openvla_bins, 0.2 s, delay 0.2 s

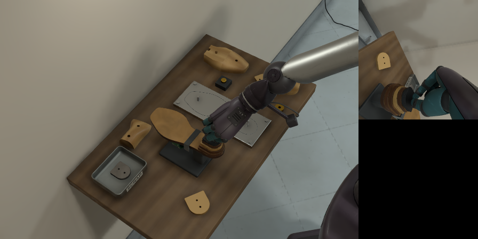R 86 40 1187, -43 24 87, -58 66 -47, 0, tips 14 39 125, 17 51 125, 6 44 74, -10 41 65, -22 39 59. Camera 1158, -5 -59 -80

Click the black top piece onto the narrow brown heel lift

127 127 127 128 128 128 0 129 134 124 129 122 124 128 128 127 128 128 127 128 128 127
